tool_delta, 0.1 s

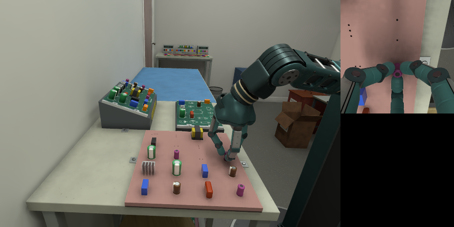R 159 289 422, 0 100 0, 85 0 -52, 11, tips 0 -13 153, 12 7 153, -13 7 153. Base. Camera 1100, 1 40 92, 100 -3 0

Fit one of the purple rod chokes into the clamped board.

R500500500500500500489t500508495i488493492m512494492
